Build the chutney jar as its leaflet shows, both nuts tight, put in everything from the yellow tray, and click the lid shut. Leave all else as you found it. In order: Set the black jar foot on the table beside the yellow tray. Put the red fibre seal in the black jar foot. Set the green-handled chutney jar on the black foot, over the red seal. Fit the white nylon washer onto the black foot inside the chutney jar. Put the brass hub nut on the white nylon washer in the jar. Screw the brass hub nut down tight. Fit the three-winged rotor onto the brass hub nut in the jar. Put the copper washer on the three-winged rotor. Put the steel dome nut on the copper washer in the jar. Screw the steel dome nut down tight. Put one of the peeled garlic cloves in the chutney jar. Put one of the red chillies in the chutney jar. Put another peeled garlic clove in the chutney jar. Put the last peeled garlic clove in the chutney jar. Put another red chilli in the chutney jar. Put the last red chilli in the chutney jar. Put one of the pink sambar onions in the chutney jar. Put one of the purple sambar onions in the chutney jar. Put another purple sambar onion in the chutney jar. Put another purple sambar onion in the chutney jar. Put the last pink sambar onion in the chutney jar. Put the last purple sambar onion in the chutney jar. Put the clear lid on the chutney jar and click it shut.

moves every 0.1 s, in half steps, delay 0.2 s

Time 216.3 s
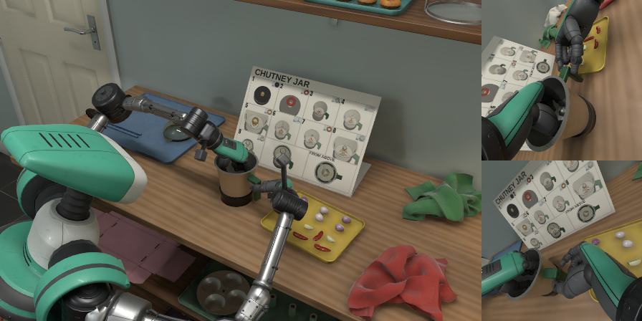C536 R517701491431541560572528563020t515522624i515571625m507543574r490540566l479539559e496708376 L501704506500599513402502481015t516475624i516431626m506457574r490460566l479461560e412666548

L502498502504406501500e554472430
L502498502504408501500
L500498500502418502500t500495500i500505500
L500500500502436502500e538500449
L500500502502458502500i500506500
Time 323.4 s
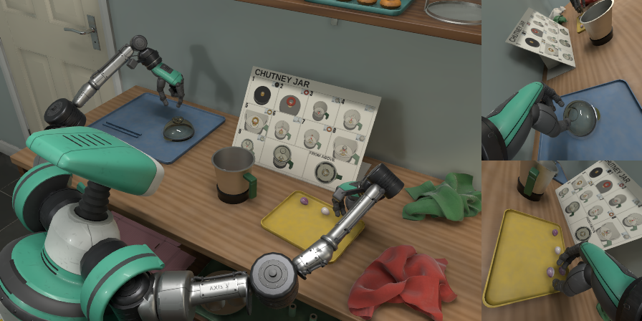C536 R572710469500600500468500595029t514525625i523569626m506568625r490540566l479539559e521689400 L447689591500600500403500523016t515475624i515432625m506456574r490460566l479461560e369683554

R489544502t501507500i500494500m500495500
R498540500t501507500i500494500m500495500
R500524500t500506500i500494500m500495500
Rt500501500m500499500
Rt500506498i500497499m500499499r500500499
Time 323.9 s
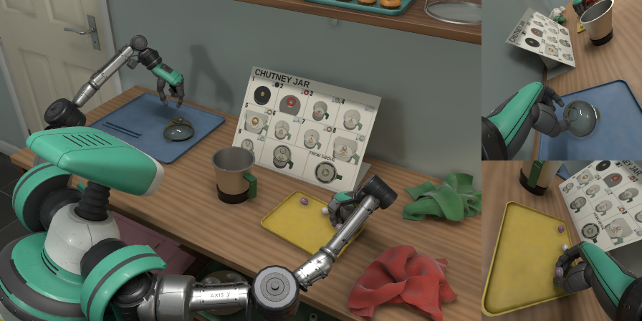C536 R570719469500600500469500595018t515531625i523564626m506564626r490540566l479539560e522694395 L447689591500600500403500523016t515475624i515432625m506456574r490460566l479461560e369683554

Rt501509497m500498498r500500497l501500498
Ri500497499m500496499l501500497
Rt501509498i499496499r500500497
Ri499495499r500500497l500500497
hold
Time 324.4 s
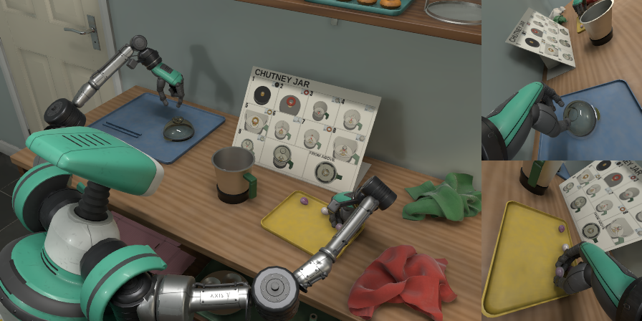C536 R570719470501600500468500595016t515531625i524562626m506563625r490540563l479539557e522694395 L447689591500600500403500523016t515475624i515432625m506456574r490460566l479461560e369683554

hold
R500482500t502509498r500501498l500501499
R496458501
R477430511
R456420521e495464505
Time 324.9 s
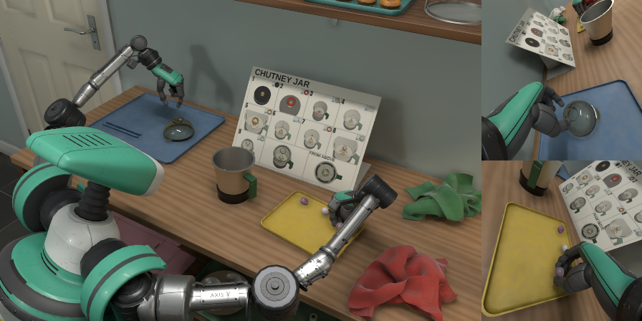C536 R570717470500600500468500595016t515531625i524562626m506563626r490540560l479540554e522694396 L447689591500600500403500523016t515475624i515432625m506456574r490460566l479461560e369683554

R430428538500498500500e494470499
R407446549e498484498
R398458555500496502500e497490497
R397460557
R395460557502498500500
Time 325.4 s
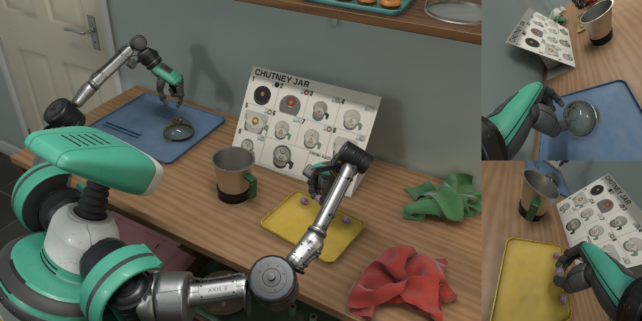C536 R550698481500600499467501594016t515531625i524562626m506563626r490541559l479540554e520686397 L447689591500600500403500523016t515475624i515432625m506456574r490460566l479461560e369683554

R393458557502496500500
R396460555e494478529
R397462557e490470535
R396462555500498500500
R396462555500496500500
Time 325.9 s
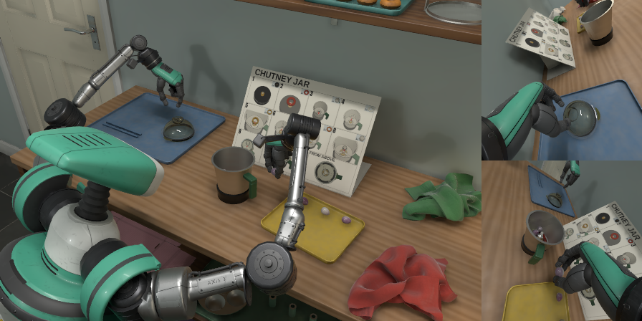C536 R522688496500600500465500594016t515531625i524562626m506563626r490541559l479540554e519681404 L447689591500600500403500523016t515475624i515432625m506456574r490460566l479461560e369683554

R400472554
R414484549502498502500e484480544
R444508531e494494519
R475530511500498500500e504510499
R496526501e506512493
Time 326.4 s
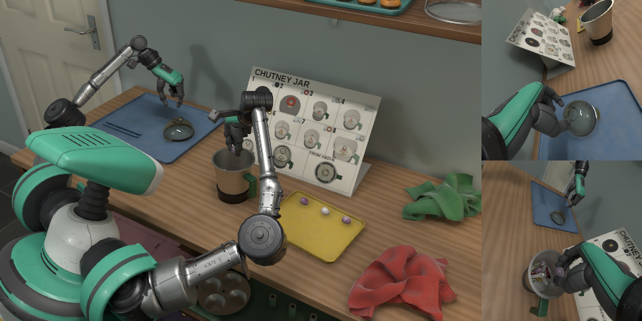C536 R498683509500600500463500593016t515531625i524562626m506563626r490541559l479540554e515675415 L447689591500600500403500523016t515475624i515432625m506456574r490460566l479461560e369683554

R500510498
R500500500502500500500
hold
hold
R500520498
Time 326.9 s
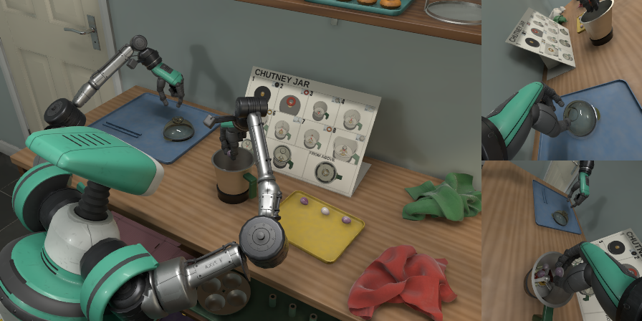C536 R497686510500600500462500592016t515531625i524562626m506563626r490541559l479540554e516677414 L447689591500600500403500523016t515475624i515432625m506456574r490460566l479461560e369683554

R500542500t501506499i499496499m500497499r500501500
R500550500t500502500i500499500m500499500
R498546500t500499500i500501500m500501500r500499500
R498528500i500501500m500502500r500499500
Rt500498500i500502500m500502500
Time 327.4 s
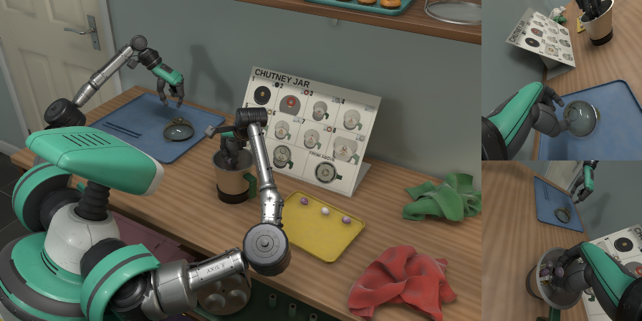C536 R497696510500600500462500592018t515530625i524563626m506563626r491541559l479540554e518682412 L447689591500600500403500523016t515475624i515432625m506456574r490460566l479461560e369683554

Rt500498500i500503500m500503500
R500496498t500495500i500506500m500505500r500500501l500500501
R500478498t500496499i500504499m500503499r500500503l500499502
R504452499r500500504l501499503e490472506
R524430495r499500504l501499503
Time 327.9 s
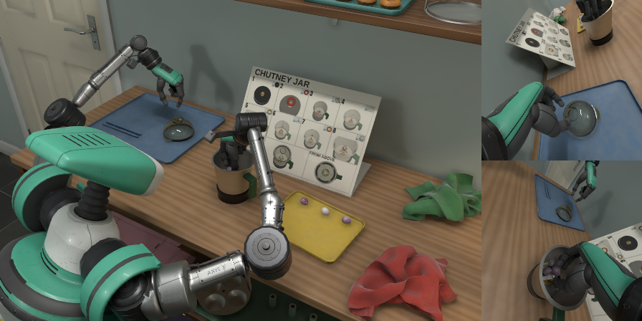C536 R498695510500600500462500592028t515526625i524569626m506569626r491540561l478540555e518682412 L447689591500600500403500523016t515475624i515432625m506456574r490460566l479461560e369683554

R548424486500498500500l500500502
R583464477500496500500r500500502l500500502
R610510473500496500500
R623538470500496500500r500500501
R624544468500496500500m500501500e508518490
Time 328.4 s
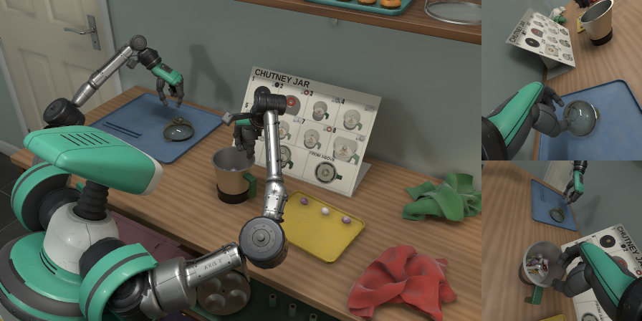C536 R515685506500600500460500592029t515525624i524569625m506568625r490540565l479539559e517678413 L447689591500600500403500523016t515475624i515432625m506456574r490460566l479461560e369682554

R622548467498496500500
R617548470498496498500
R599562477500496498500
R576572482
R543568489
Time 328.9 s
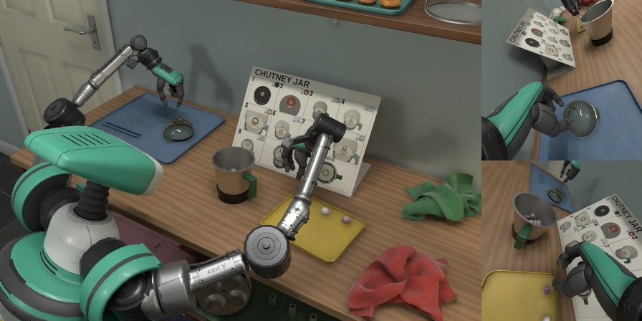C536 R544696498500600500457500590029t515525624i524569625m506569625r490540566l479539559e518683413 L447689591500600500403500523016t515475624i515432625m506456574r490460566l479461560e369682554

R517554496
R502530498
hold
hold
hold
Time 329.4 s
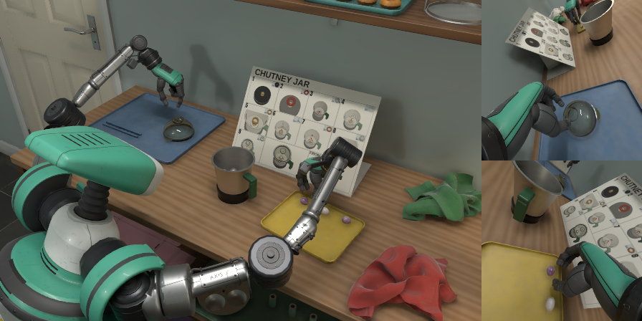C536 R552710496500600500456500590029t515525624i524569625m506569625r490540566l479539559e520690413 L447689591500600500403500523016t515475624i515432625m506456574r490460566l479461560e369682554

R491510502
R483520504
R487528505e505508487
R491530502t500502500i500498500m500498500
R496530499t500505500i500495500m500496500
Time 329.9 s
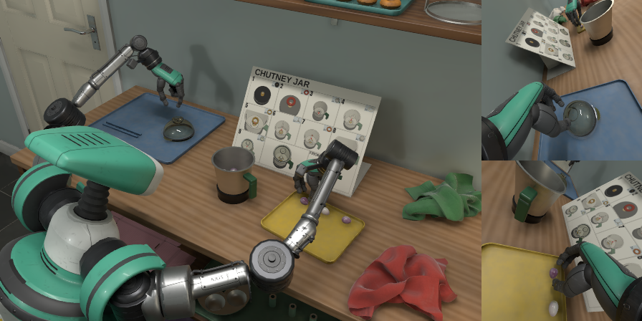C536 R550713497500600500456500590029t515525624i524569625m506569625r490540566l479539559e520691411 L447689591500600500403500523016t515475624i515432625m506456574r490460566l479461560e369682554

R498526500m500496500
R500516500t500504500i500495500m500496500
Rt500504500i500495500m500496500
Rt500501500i500495500m500496500
Ri499499500m500500499
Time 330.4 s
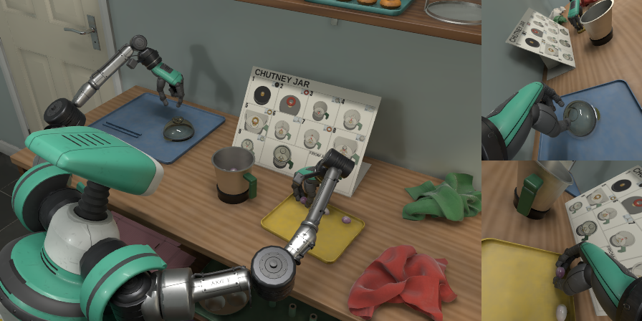C536 R549719497500600500456500590019t515529624i524563626m506564625r490540566l479539559e521694408 L447689591500600500403500523016t515475624i515432625m506456574r490460566l479461560e369683554

Rt501505499i499498499m500499499r500500499l500500499
Rr500500497l500500497
Rt501506499i500497499m500498500
Rr500500497l501501497
Rr500500497
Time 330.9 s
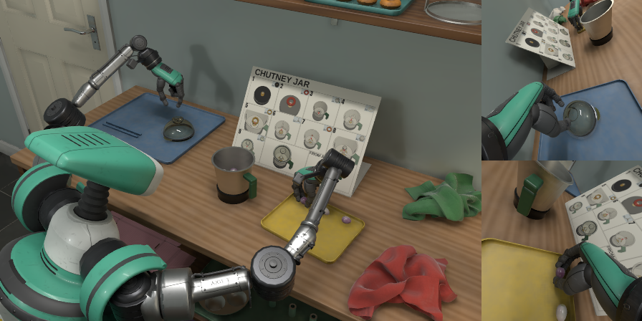C536 R549719497500600500456500590018t515530624i524562625m506564625r490540564l479539557e521694409 L447689591500600500403500523016t515475624i515432625m506456574r490460566l479461560e369683554

hold
R500500500t500506498m500497499r500501498l500501498
R500482500
R498454502
R489422502500504500500
R478404505500512500500
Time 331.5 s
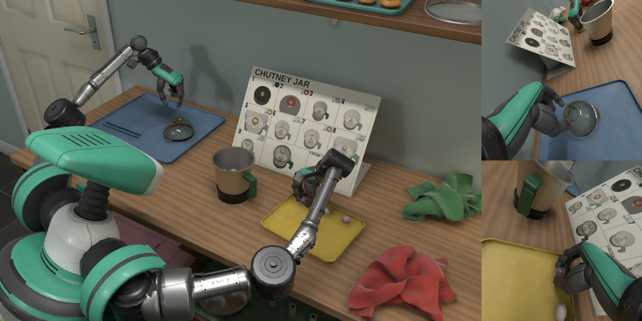C536 R549718497500600500456500590017t515530624i524562625m506563625r490541560l479541554e521693409 L447689591500600500403500523016t515475624i515432625m506456574r490460566l479461560e369683554

R457402511500528500500e494452490
R435410518500542500500
R418430521500552500500
R409448525500558500500
R407464525500562500500
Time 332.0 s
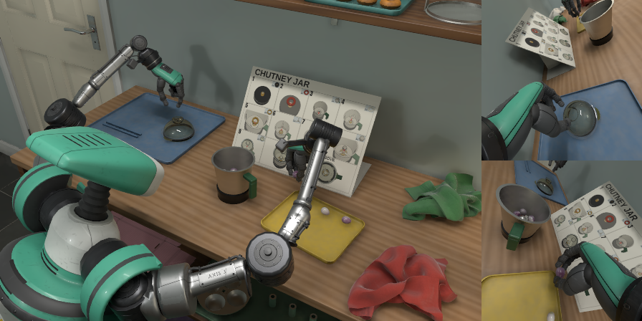C536 R538693500500600500479500598017t515530624i524562625m506563625r490541559l479541554e519681407 L447689591500600500403500523016t515475624i515432625m506456574r490460566l479461560e369683554

R406470527502562502500e484452499
R406472527502562502500
R406470527502562500500
R406478527500562502500
R410488525500558502500
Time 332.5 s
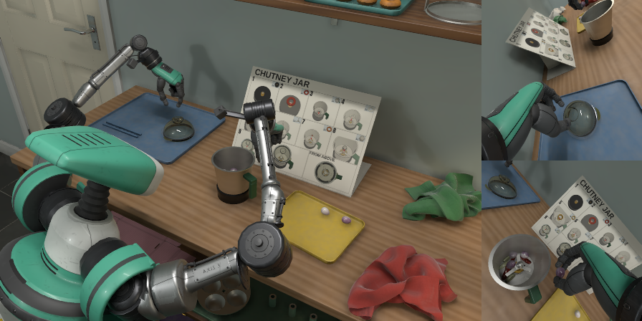C536 R513684507500600500536500593017t515530624i524562625m506563625r490541559l479541554e514668408 L447689591500600500403500523016t515475624i515432625m506456574r490460566l479461560e369682554

R439512517500538500500t502506499i499497499r500501499
R472532506500516500500e491492512
R494528501500506502500
Rt501505499
Rt500504499m500498499r500500501l500500501
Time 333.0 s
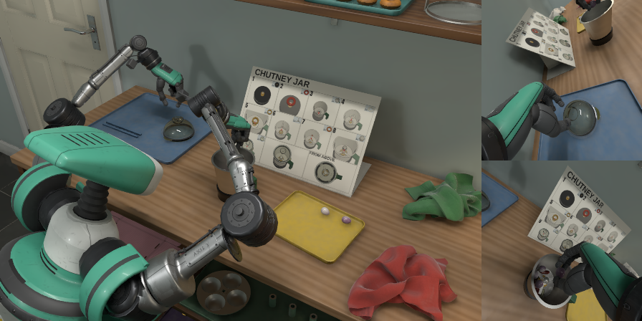C536 R497686512500600500566500575017t515530624i524562625m506563625r490542559l479541553e509662415 L447689591500600500403500523016t515475624i515432625m506456574r490460566l479461560e369683554

Ri500498500
R500502500
R502520498
R505540497t500503500m500499500
R505548497t500501500i500499500
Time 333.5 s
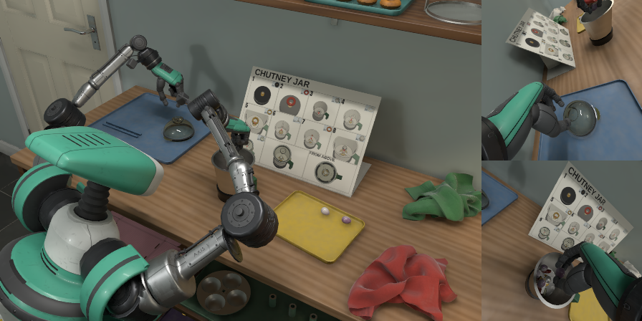C536 R497687512500600500566500575017t515530624i524562626m506563625r490542560l478541554e509663415 L447689591500600500403500523016t515475624i515432625m506456574r490460566l479461560e369683554

R503546497t500499500i500501500m500501500
R500526498i500502500m500501500
R500508498t500498500i500503500m500502500
Rt500497500i500503500m500503500
R498496498i500505500m500503500r500500502l500500501
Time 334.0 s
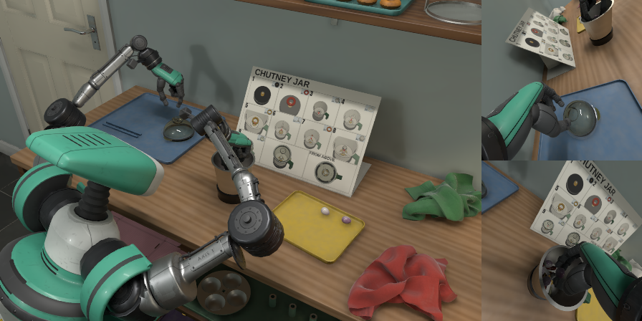C536 R498697511500600500566500575020t515529625i524563626m506564625r490542560l478541554e512667414 L447689591500600500403500523016t515475624i515432625m506456574r490460566l479461560e369683554

R500476500r500498503l500500502
R502452498500502500500r500499504e487478501
R519430490500512500500m500501500r500499503l500500502e482468498
R543424481500522498500t500499500m500501500
R576456470500540500500r500500502l500500501
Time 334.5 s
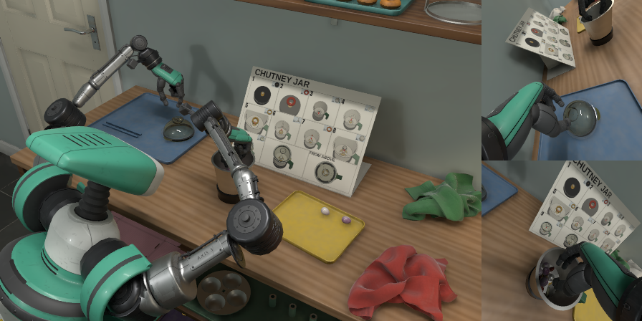C536 R499690511500600500568500574027t515526624i524568626m506567625r490540563l478541556e510663414 L447689591500600500403500523016t515475624i515432625m506456574r490460566l479461560e369683554

R603498459500554500500m500501500l501498502
R613526453500562500500e507504477
R615536453500564500500
R613536453500562498500l500500501
R613540453498562500500t500499500i499501500
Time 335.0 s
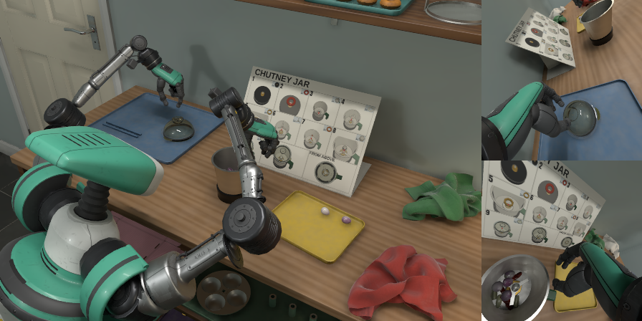C536 R523686501499600500593500537029t515525624i524568626m506569625r490540566l479539559e510662409 L447689591499600500403500523016t515475624i515432625m506456574r490460566l479461560e369683554

R615542453498564500500e507516506
R612544455500562500500e506514511
R596554462500552498500
R574568469498540498500
R543568483498524498500
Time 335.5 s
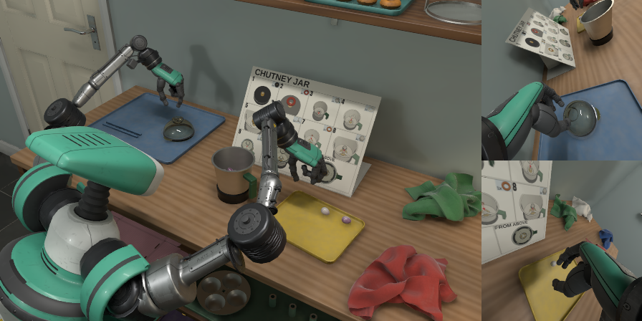C536 R551695490499600500599501485030t515524624i523569626m506569625r490540566l479539560e512666410 L447689591500600500403500523016t515475624i515432625m506456574r490460566l479461560e369683554

R516554493
R502530498
hold
hold
hold
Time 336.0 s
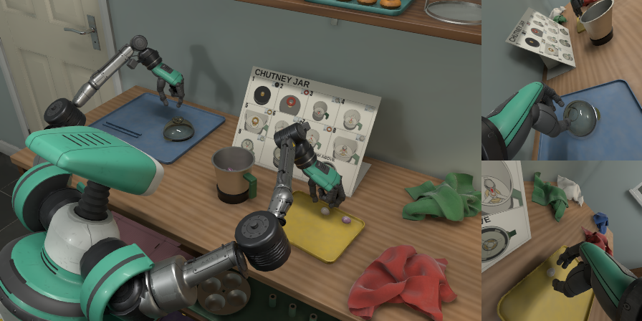C536 R561710486500600500594500467030t515524624i523569626m507569625r490540566l479539560e515672411 L447689591500600500403500523016t515475624i515432625m506456574r490460566l479461560e369683554

R506512501
R512522503
R512528503
R506530501t500503500i500496500m500497500
R502530500t500506500i500494500m500495500e502506498
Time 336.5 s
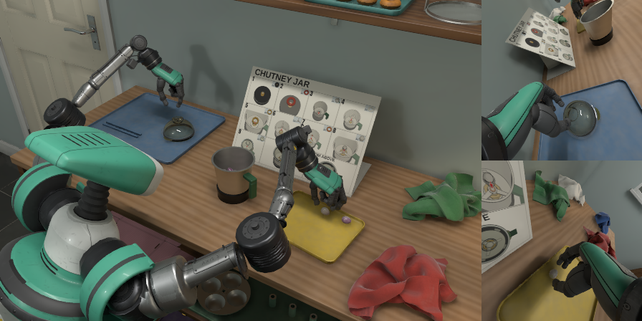C536 R563714486500600500594500467030t515524624i523569626m507569625r490540566l479539560e516674412 L447689591500600500403500523016t515475624i515432625m506456574r490460566l479461560e369683554

R500526500i500494500m500495500
R498514500t500505500i500493500m500495500
Rt500499500i500494500m499500500
Rm500501500
Rt501506499i500497499m500497499l500500499
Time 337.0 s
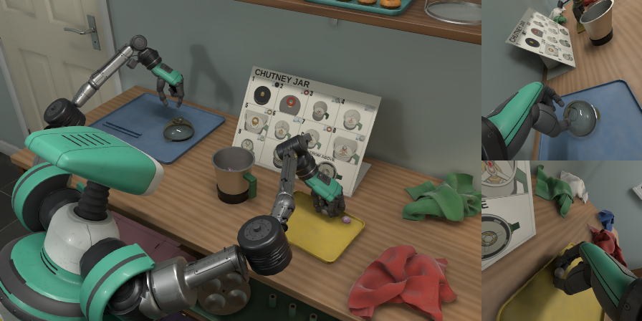C536 R563719486501600500594500467019t515529625i524562626m506564626r490540566l479539560e516676411 L447689591500600500403500523016t515475624i515432625m506456574r490460566l479461560e369683554

Rt501509498m500496499r500500497l500500497
Ri499497498m500496499
Ri499496499m500496499r500500497l501500497
Rt500506499i499496499r500500497l501501498
Rl500501498
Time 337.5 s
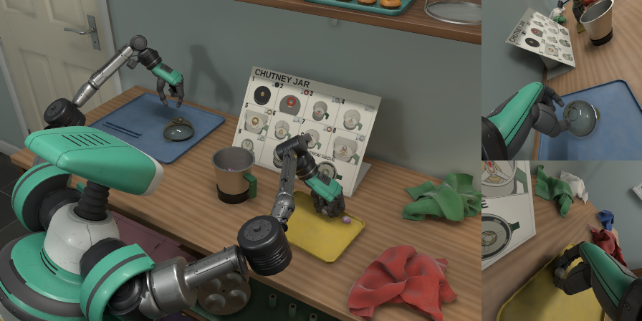C536 R563719486500600500594500467017t515530624i524560626m506564626r491540563l479539557e516676411 L447689591500600500403500523016t515475624i515432625m506456574r490460566l479461560e369683554

hold
R500500500r499501498l500501498
R500482500
R496456501
R482426506500498500500
R464410513500496500500
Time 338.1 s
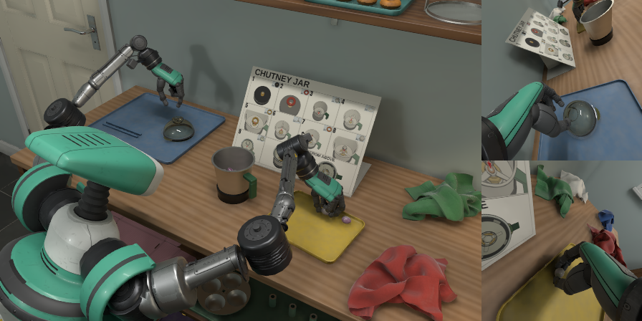C536 R563717486500600500594500467017t515529625i523560626m506564626r490541559l479541553e516674412 L447689591500600500403500523016t515475624i515432625m506456574r490460566l479461560e369683554

R435416525500490500500e478458518
R410432536500486500500e476460517
R394446542498484500500e475466521
R390454545500482500500e476470525
R386458545500482502500e473472531
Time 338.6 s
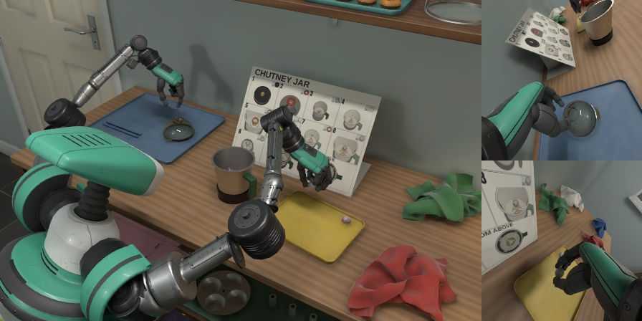C536 R547696493500600500597500474017t515529625i523560626m506564626r490541559l478541553e510665416 L447689591500600500403500523016t515475624i515432625m506456574r490460566l479461560e369683554

R386458543500482502500e470474536
R388458545500482500500e465474539
R390458545500482500500e460474542
R392466544500484502500e458478544
R404480538500486502500e462484541
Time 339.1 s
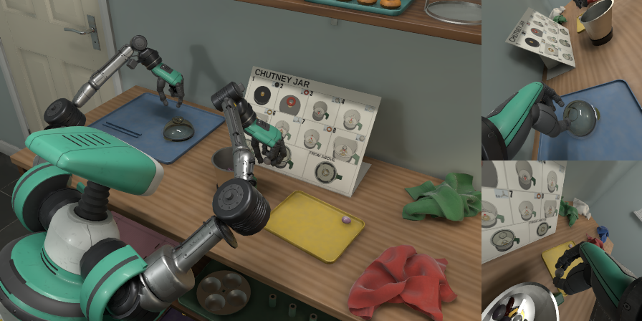C536 R517685505501600500600499491017t515529625i523560626m506564626r490541559l478541553e501657426 L447689591499600500403500523016t515475624i515432625m506456574r490460566l479461560e369683554

R437508525500490500500
R473532511
R494528501500498502500
R500510500
hold
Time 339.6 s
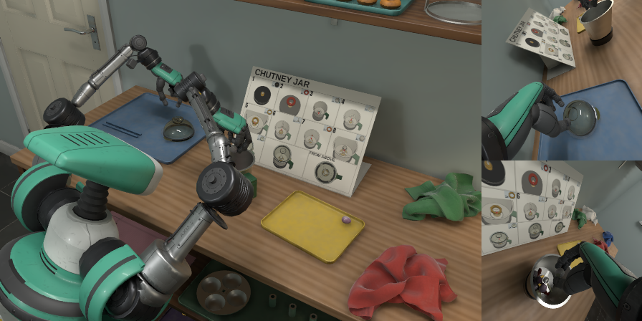C536 R499686512501600499600499500017t515529625i523560626m506564626r490541559l478541553e497656432 L447689591500600500403500523016t515475624i515432625m506456574r490460566l479461560e369682554

hold
R500520498
R501542496t500505499i500498500
R503550497t500502500i500499500m500499500
R501544496t500499500i500501500m500501500
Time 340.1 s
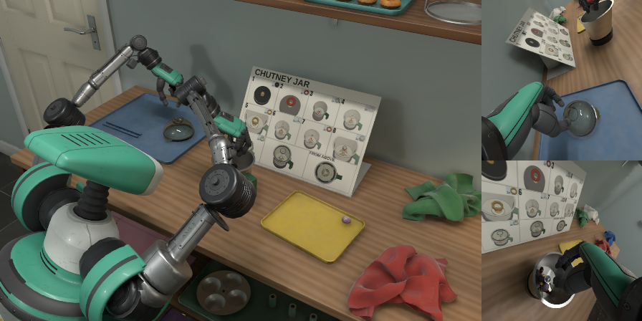C536 R499688512500600499600500501017t515529625i523560626m506564626r490541559l478541553e498657432 L447689591500600500403500523016t515475624i515432625m506456574r490460566l479461560e369682554

R498528498t500499500m500501500
Rt500498500i500502500m500502500e501500496
Rt500498500i500503500m500503500
R500494500t500496500i500507500m500505500r500500501l500500501
R500476500t500498499m500502499r500499503l500498503
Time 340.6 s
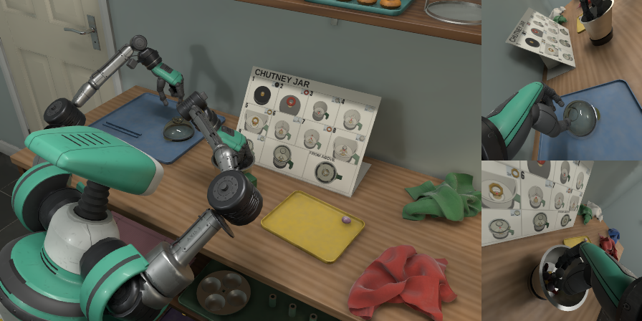C536 R499697512500600500600500501021t515527625i524561626m506566626r490541559l478541553e501661431 L447689591500600500403500523016t515475624i515432625m506456574r490460566l479461560e369683554

R503454497r500498503l500499504
R517432489502504500500r500499503l501499504
R537424481500512500500r500500502e484474488
R568452468500522500500r500500502e498484479
R595492457500528500500i500501499r500500502l500500501e521504470
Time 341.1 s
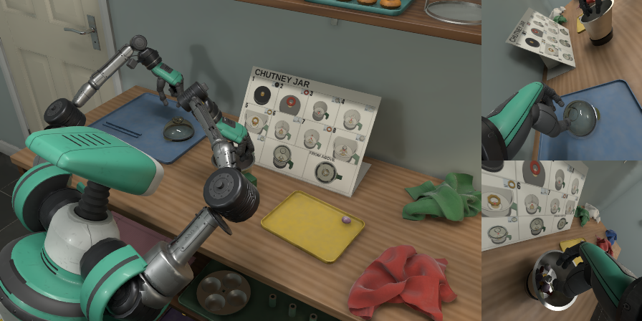C536 R501688511500600500600500499028t515525624i524568626m506569625r490539563l478540557e499658431 L447689591500600500403500523016t515475624i515432625m506456574r490460566l479461560e369683554

R609522450500532500500e534520466
R612532449500532498500r500501501l500500501e534522468
R610536448500532498500r500501501e531524472
R609536450500532500500m500501500e526524475
R609538450500534500500e523526487
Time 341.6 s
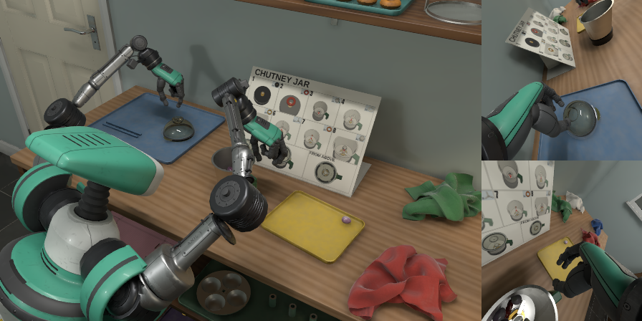C536 R529687498500600500596500471029t515525624i524569625m506569625r490540565l478539559e506660422 L447689591500600500403500523016t515475624i515432625m506456574r490460566l479461560e369683554

R609536450500534498500t500499500e519524490
R607538450498532498500e516526500
R607538450498532500500e513528507
R600542454500530500500e510530510
R585548459500526498500e510530512
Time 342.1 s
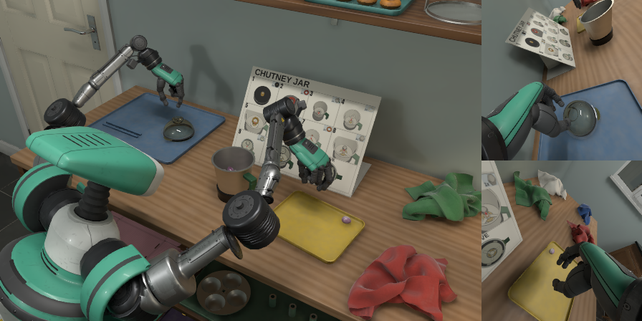C536 R556696486500600500584500446030t515524624i524569625m506569625r490540566l478539560e510666420 L447689591500600500403500523016t515475624i515432625m506456574r490460566l479461560e369683554

R553550475500516498500
R522544493
R504526499
hold
hold
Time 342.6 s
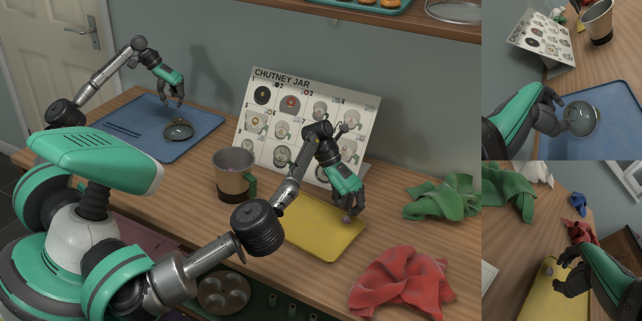C536 R574709477499600500572501431030t515524624i524569625m506570625r490540566l478539560e513673421 L447689591500600500403500523016t515475624i515432625m506456574r490460566l479461560e369683554

hold
R508510500
R515520499
R513528499
R506532499t500502500i500498500m500498500
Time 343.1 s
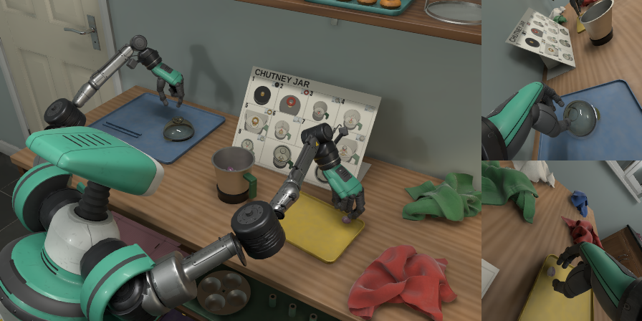C536 R575712477500600500572500431030t515524624i524569625m506570625r490540566l478539560e514675421 L447689591500600500403500523016t515475624i515432625m506456574r490460566l479461560e369683554

R500530500t500504500i500496500m500496500
R500526500m500496500
R500516500t500504500i500496500m500495500
Rt500503500i500496500m500495500
Rt500503500m500496500
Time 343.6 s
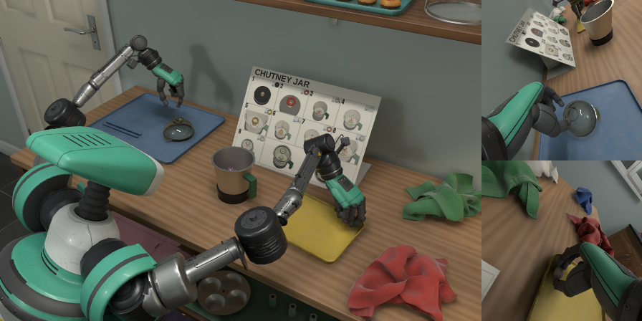C536 R577719477500600500572500431023t515528624i524565625m506565625r490540566l478539560e515678421 L447689591500600500403500523016t515475624i515432625m506456574r490460566l479461560e369683554

Rt500499500i500496500m500498500
Rt500502500i499500500m500499500
Rt501506498i499499499m500498499r500500498l501500498
Rr500500497
Rt501506499i500498500m500497499r500500497l501500497
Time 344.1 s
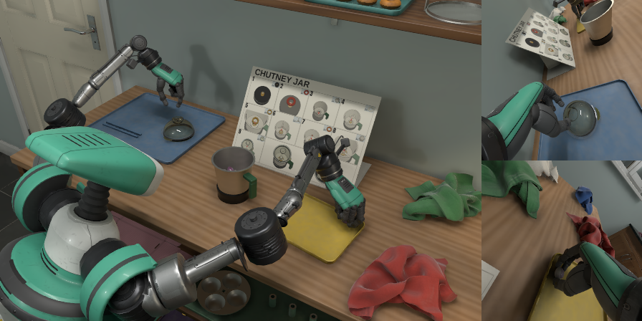C536 R577719477500600500572500431020t515528624i524562625m506562625r490540566l478539560e515678421 L447689591500600500403500523016t515475624i515432625m506456574r490460566l479461560e369683554

Ri500497500r500500497
Rr500500497l500500498
R500500500
R498482500t500505499r500501498l500501498
R495458503
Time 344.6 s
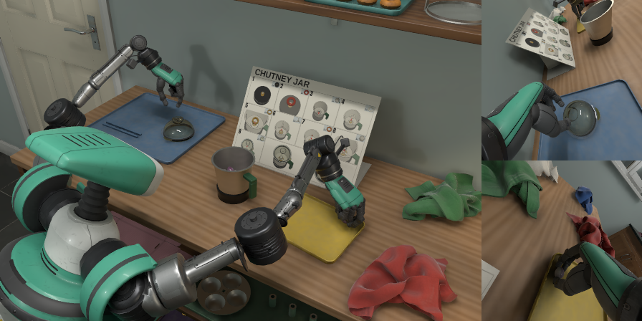C536 R576719477500600500572500431018t515529624i524563625m506562625r490540562l479539556e515678421 L447689591500600500403500523016t515475624i515432625m506456574r490460566l479461560e369683554

R477430509500494500500
R453418518500488500500e482454500
R423428532500478500500t499505499i500498499m500498499r500501499e484454488
R400446544500472500500t499504499r500501500e488466487
R393460548500470500500e489474494
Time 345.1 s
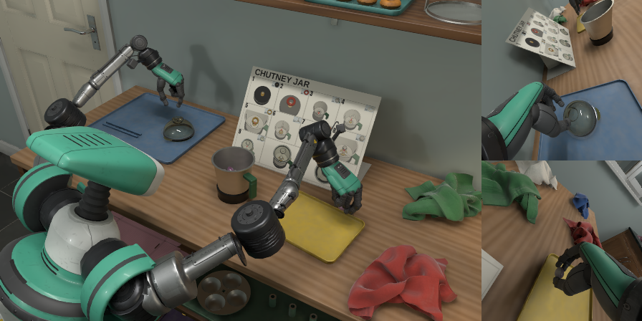C536 R569704480500600500577500436018t515529624i524563625m506562625r490541560l479540554e512669420 L447689591500600500403500523016t515475624i515432625m506456574r490460566l479461560e369682554

R391462550498468500500t500505499e485474501
R389458549500468500500e482472506
R387458547500468502500t501506499e479474514
R387462547500468502500r499500499e475474519
R389464549500468502500m500497499e472476525
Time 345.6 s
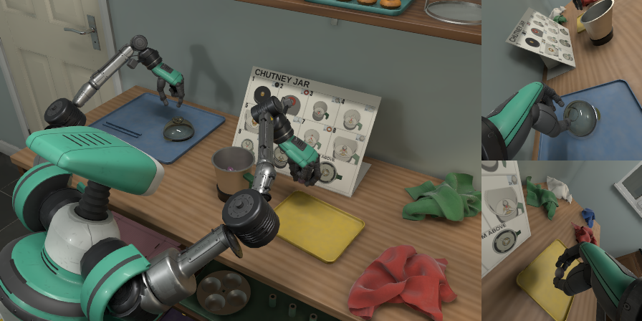C536 R540693494501600500592499461018t514529624i524563625m506562625r490542560l479540554e507662421 L447689591500600500403500523016t515475624i515432625m506456574r490460566l479461560e369682554

R391460550500468502500e469478528
R391460548500468502500e466478534
R396470545502470500500t500505499e466480534
R405482541502474500500t500504499e469486530
R441510526500484500500m500498500r500500501e486500519
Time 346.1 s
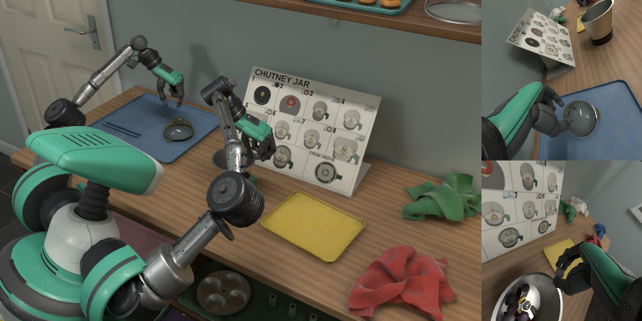C536 R510683507500600499599500490018t515529624i524563625m507562625r490542559l479540554e499656429 L447689591500600500403500523016t515475624i515432625m506456574r490460566l479461560e369682554

R475532511500492502500e503508507
R493528503
R500508500
hold
hold
